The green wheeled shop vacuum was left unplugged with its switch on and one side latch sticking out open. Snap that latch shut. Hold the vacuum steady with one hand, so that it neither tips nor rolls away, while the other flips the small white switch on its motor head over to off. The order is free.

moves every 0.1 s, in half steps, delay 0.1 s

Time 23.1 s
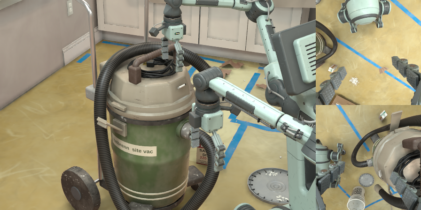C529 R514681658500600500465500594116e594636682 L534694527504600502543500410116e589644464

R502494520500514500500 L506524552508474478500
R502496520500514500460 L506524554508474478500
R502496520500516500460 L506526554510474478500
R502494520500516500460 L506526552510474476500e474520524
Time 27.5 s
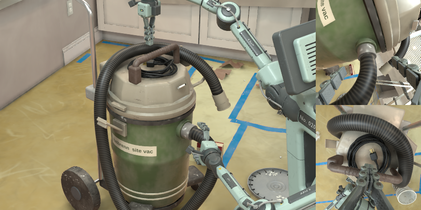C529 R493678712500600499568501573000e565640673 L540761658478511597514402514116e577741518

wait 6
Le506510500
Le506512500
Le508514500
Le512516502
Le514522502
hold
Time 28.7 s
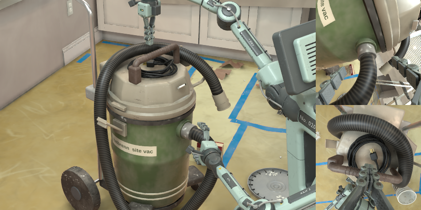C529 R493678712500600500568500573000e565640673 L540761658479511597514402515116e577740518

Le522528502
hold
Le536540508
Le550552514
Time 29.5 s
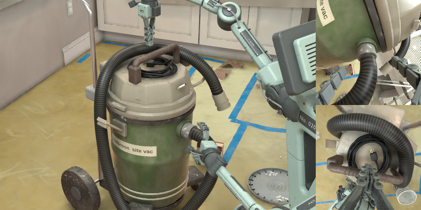C529 R493680712500600500568501573000e566640674 L540761660479512597514402515116e590754523

R504546496 L494506530
R508540494 L494506526
R512526488 L494506520
R514512486 L496502514
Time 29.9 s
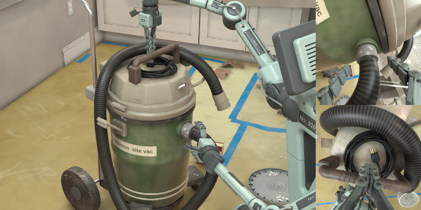C529 R494688711500600500568500573000e571641677 L538762666479511597514402514099e591754530

R516504486
R514500488
R514500488
hold
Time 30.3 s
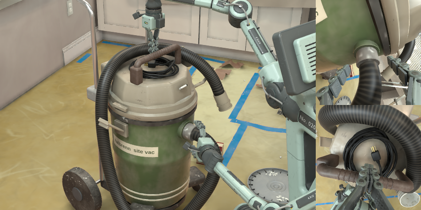C529 R497690708499600500568500573000e577640679 L538762667479511597514402514099e592753533

R502498498
hold
hold
R498472502 L500500500500500500460
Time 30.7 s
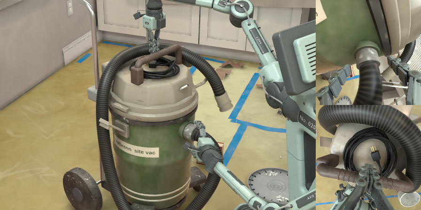C529 R498690708500600500568500573000e578639679 L538762667479512597514402515099e592753533

R498446502 L500500500500500500460
R516438484 L500498500500500500460
R540450464 L500500500500500498460
R560468446e578464500 L502500500500500500460
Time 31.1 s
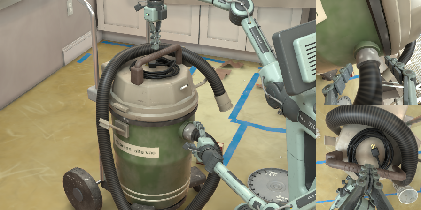C529 R500679705500600500568500573000e577637677 L538762667479512597514402515082e592753533

R572494434e594470503 L500500500500500500460
R578512430500500498500e598482507 L500498502502500500460
R576526432e590506519 L500498500502500500490
R564548442e574528528 L502498500500500500490
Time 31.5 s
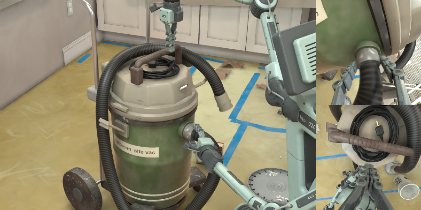C529 R516678691499600501568500573000e597631678 L538763667479512597513402515064e592753533

R552572452e558536528 L502498498500500500490
R536590466e538550536
R522596478e522550534
R512580488e510532520
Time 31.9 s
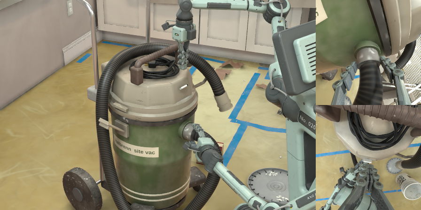C529 R526695682500600501568500573000e611638684 L538763667479512597513402515064e591753533

R508552492e506514508
R504526496e502504504
hold
hold
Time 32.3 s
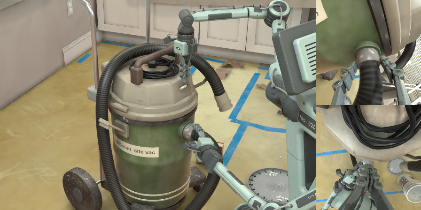C529 R527705681500600500568500573000e612643687 L538763667479512597513402515064e592753533

hold
R500510500
R498518500
R500522498
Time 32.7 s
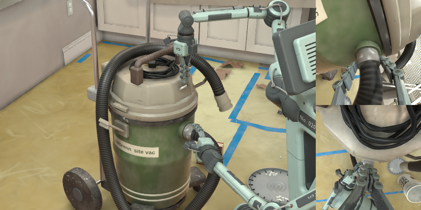C529 R527707681500600500568500573000e612643687 L538763667479512597513402515064e592753533

R502520498
R502518498
R502516498
R502518498
